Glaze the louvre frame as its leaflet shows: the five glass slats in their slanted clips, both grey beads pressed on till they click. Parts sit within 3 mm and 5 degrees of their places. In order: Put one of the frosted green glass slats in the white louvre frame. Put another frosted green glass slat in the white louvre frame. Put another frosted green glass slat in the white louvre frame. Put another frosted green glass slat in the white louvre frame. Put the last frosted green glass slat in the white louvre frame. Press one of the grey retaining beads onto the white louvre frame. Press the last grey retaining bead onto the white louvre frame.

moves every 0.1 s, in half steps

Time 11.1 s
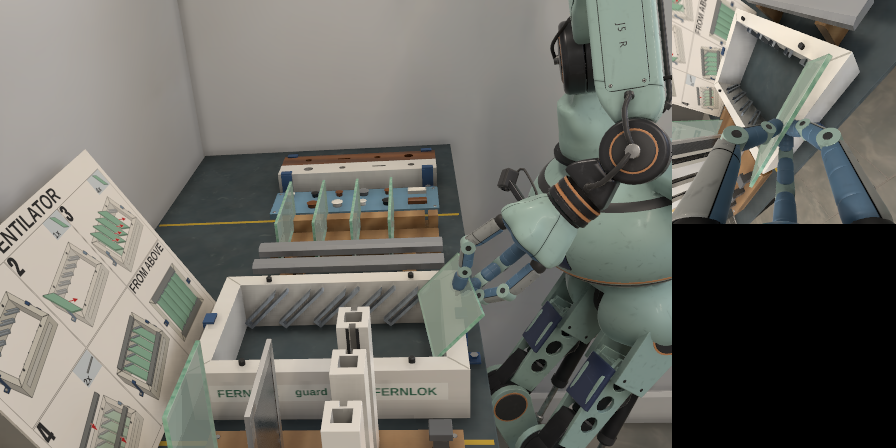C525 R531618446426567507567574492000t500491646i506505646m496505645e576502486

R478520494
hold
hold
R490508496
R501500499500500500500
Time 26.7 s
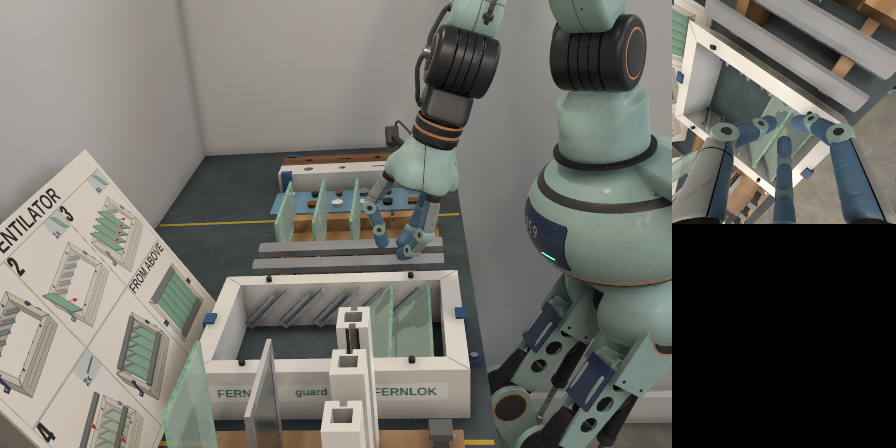C525 R510611470467594501594533492020t500482647i516509647m484509647e566489517

R475496610500500479500
R474496609500500479500
R472496607499500480500
R474496609499500480500
R475496607500500479500
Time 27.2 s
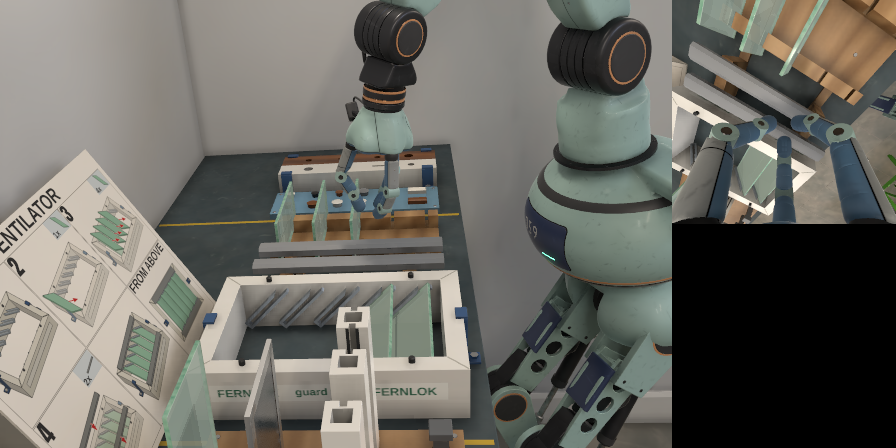C525 R503610500486599500599514491020t500482647i516509647m484509647e565487529

R474498606502500480500
R476508600502500483500
R480518596501500487500
R485526579501498493500
R491528554503498497500
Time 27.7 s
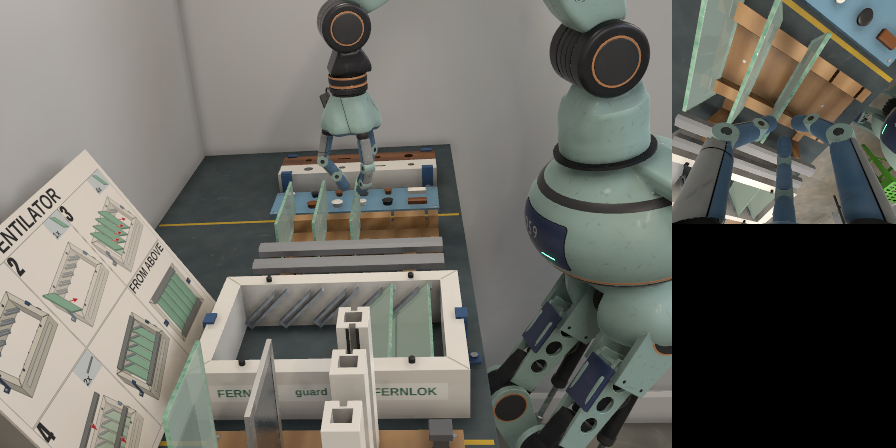C525 R497613526500600499600500491020t500482647i516509647m484509647e558489535

R496520531
R498508511
R501502501
hold
hold
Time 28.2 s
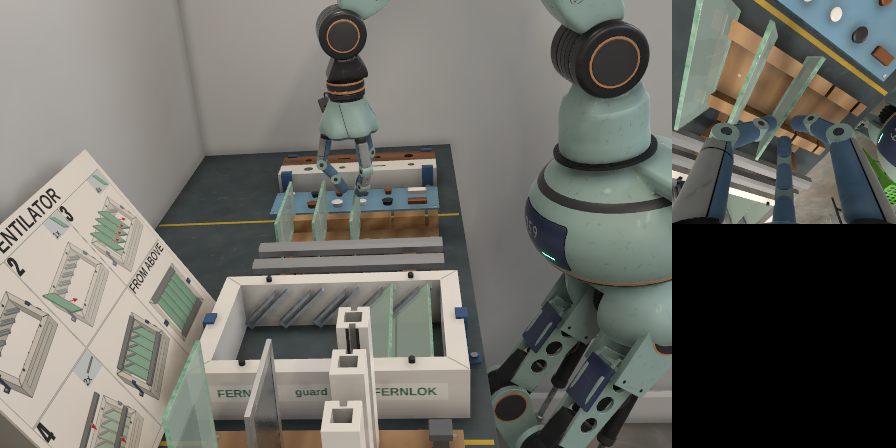C525 R497616531500600500600500492020t500482647i516509647m484509647e556490536

R500510500
R500524500t500501500i499499500m502499500
R500532500t500505500i495498500m505497500
R500532500
R500522500t500505500i495497500m505497500
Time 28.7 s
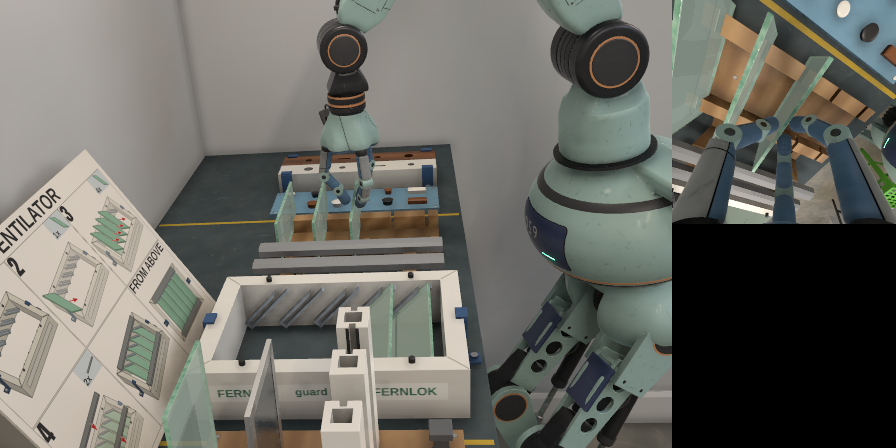C525 R497622531500600500600500492013t500485647i513508647m488507647e551493536

Rt500505500i495497500m505497500
Rt500505500i495497500m505497500
Rt500499500i495497499m501499499
Rt500499499i494496499
Rt500508496i492494495m509494494
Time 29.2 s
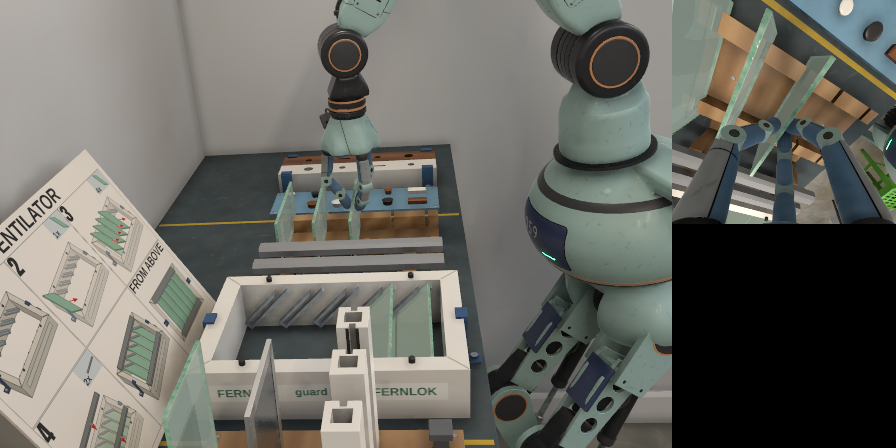C525 R497623531500600500600500492006t500486647i508505648m491506647e551493536

Rt500518491i482489487m520488487
Rt500525486i474484477m528483479
Rt500525485i473483476m527483478
R500490500i474484477
R500476500
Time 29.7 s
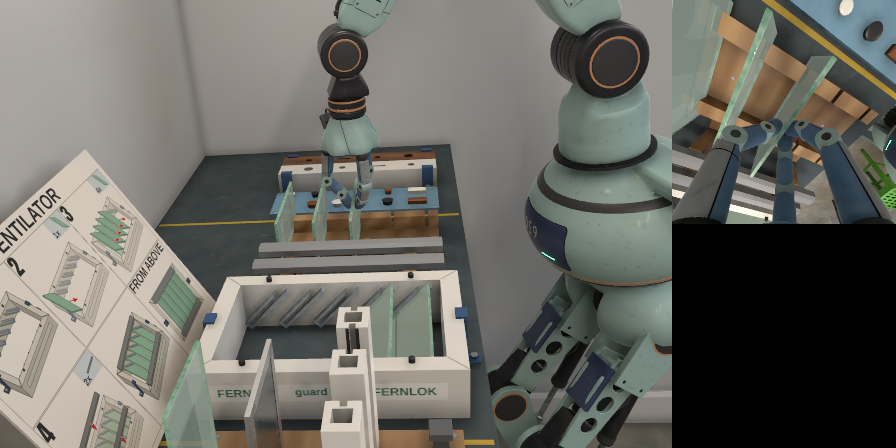C525 R497623531500600500600500492000t500490646i505505646m495505646e551493536

R500466500
R500460500
R500446500
R500430500
R502420486500500503500
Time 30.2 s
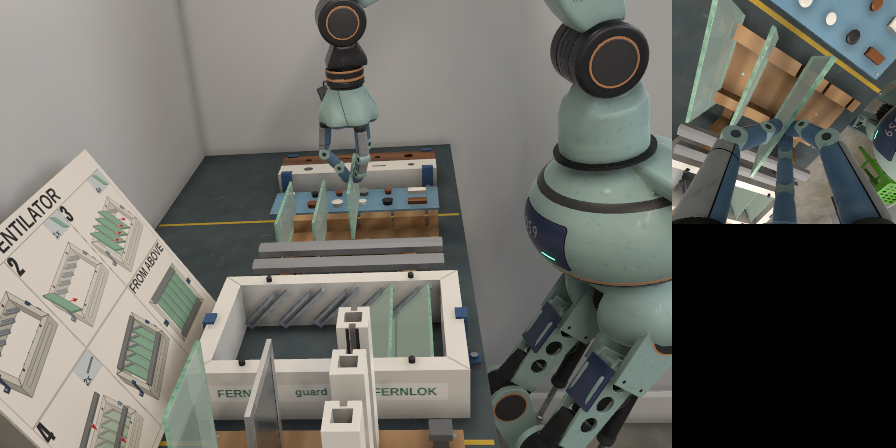C525 R497609531500600500600500492000t500490646i505505646m495505646e561488537

R508418464499500507500
R516442438501500511500
R523478413499500516500
R527500400498500520500
R526506397500500521500
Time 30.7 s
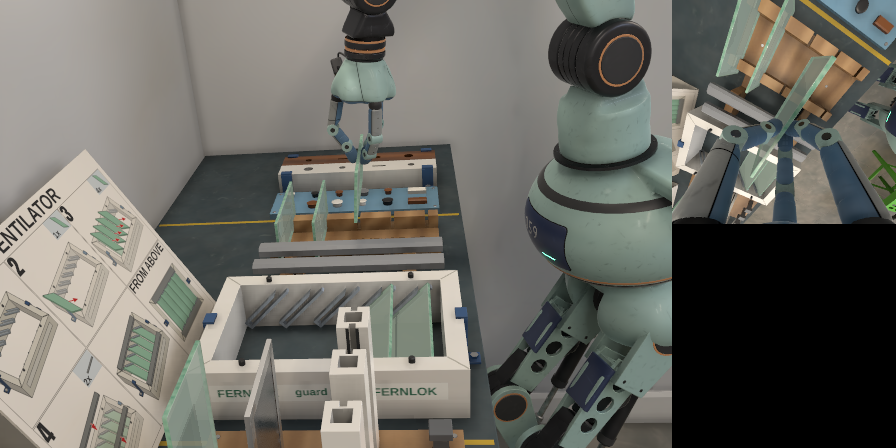C525 R501597512487599500599513491000t500490646i505505646m495505646e574483536

R528506393498500523500
R528508395498500526500
R529510397498500528500
R528512398498498528500
R528514395499498531500
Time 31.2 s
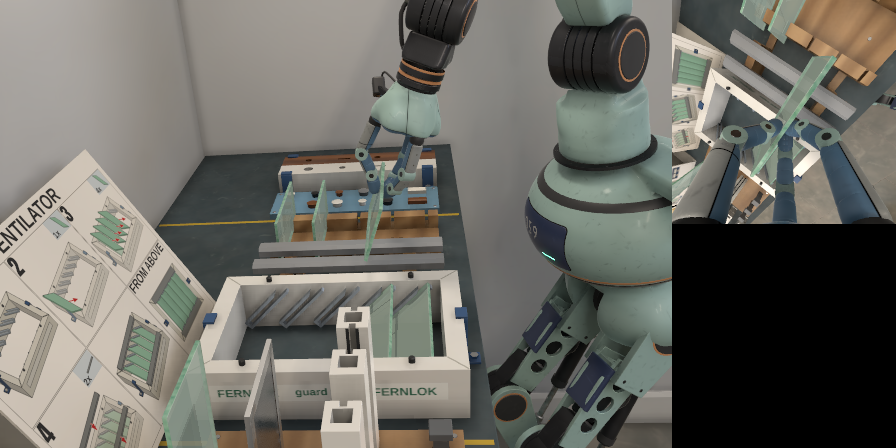C525 R509600483463593501592537492000t500490646i505505646m495505646e575483530

R528514395497500533500
R529514394497500536500
R528514395497498536500
R518520403497498536500
R506532416497500533500
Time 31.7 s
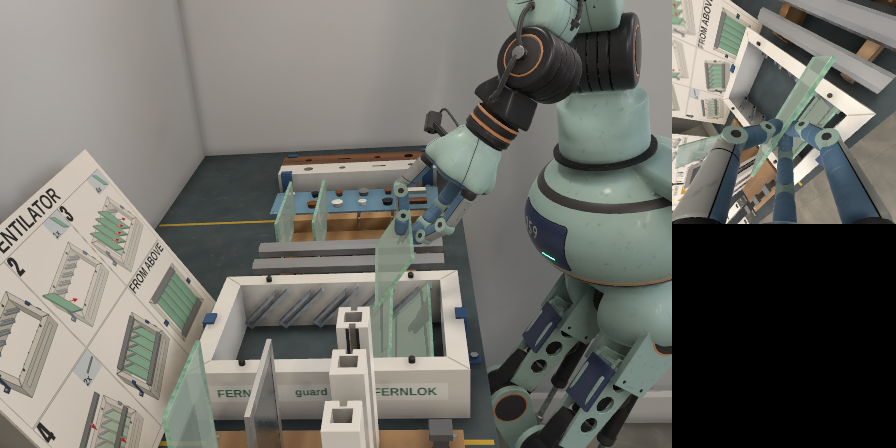C525 R515603455435576500576564492000t500490646i505505646m495505646e572490509

R493538439497500524500
R482538475
R480526498
hold
hold
